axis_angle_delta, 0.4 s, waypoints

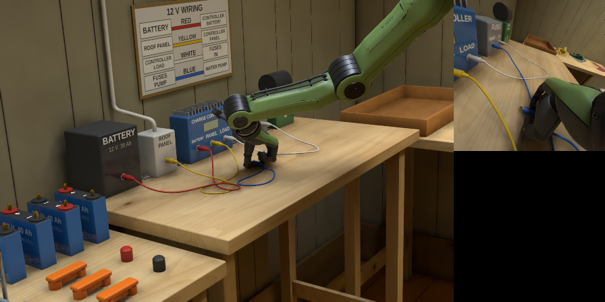R 364 -571 -3, 3 -25 -97, -97 -24 3, 9, tips 18 31 107, 18 66 108, 7 43 74, -10 40 66. Base. Camera 1148 979 530, -39 -88 -27, -90 42 -6

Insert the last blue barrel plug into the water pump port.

position: 0.1 0.0 -0.2; rotation: -0.95 0.20 0.26 0.9; gripper: 0.6; thumb: 0.0 0.3 0.0; index: -0.1 0.2 0.0; middle: 0.0 0.0 0.0; ring: 0.0 0.0 -0.1
base: 0.0 0.0 0.0
